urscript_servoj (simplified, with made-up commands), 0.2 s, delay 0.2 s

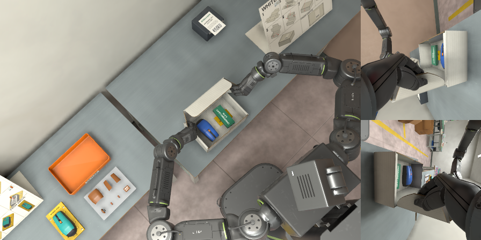R joints 64 58 -70 105 116 -49 -109, 514 -131 163, 58 38 -72, -54 84 0, 0, tips 13 33 104, 17 43 105, 4 43 105, -10 42 102, -23 42 92. L joints 75 61 -84 106 122 -43 -112, 512 136 163, 60 -36 -72, 52 85 0, 0, tips 13 -34 104, 17 -45 105, 4 -44 105, -11 -45 101, -23 -43 92. Torso joints 713. Base. Camera 204 314 1540, 25 -12 -96, -63 -77 -7
right: servoj([1.1163, 1.0143, -1.2184, 1.8307, 2.0184, -0.8638, -1.8973])
right: rq_move(255)
right: set_thumb([0.013, 0.033, 0.104])
right: set_index([0.017, 0.043, 0.105])
right: set_middle([0.004, 0.043, 0.105])
right: set_ring([-0.010, 0.042, 0.102])
right: set_little([-0.023, 0.042, 0.092])
left: servoj([1.3019, 1.0621, -1.4660, 1.8568, 2.1307, -0.7437, -1.9504])
left: rq_move(255)
left: set_thumb([0.013, -0.034, 0.104])
left: set_index([0.017, -0.045, 0.105])
left: set_middle([0.004, -0.044, 0.105])
left: set_ring([-0.011, -0.045, 0.101])
left: set_little([-0.023, -0.043, 0.092])
set_torso([0.713])
set_base([0.000, 0.000, 0.0000])

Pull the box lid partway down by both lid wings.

right: servoj([1.1029, 0.9951, -1.2527, 1.9285, 1.9137, -0.7672, -1.7874])
right: set_thumb([0.015, 0.051, 0.096])
right: set_index([0.017, 0.033, 0.100])
right: set_middle([0.004, 0.037, 0.102])
right: set_ring([-0.010, 0.038, 0.101])
right: set_little([-0.023, 0.041, 0.092])
left: servoj([1.3289, 1.0394, -1.5381, 1.9575, 2.0271, -0.6280, -1.8256])
left: rq_move(253)
left: set_thumb([0.015, -0.052, 0.097])
left: set_index([0.016, -0.033, 0.100])
left: set_middle([0.004, -0.037, 0.102])
left: set_ring([-0.011, -0.044, 0.101])
left: set_little([-0.023, -0.041, 0.091])
set_base([0.000, 0.000, -0.0001])
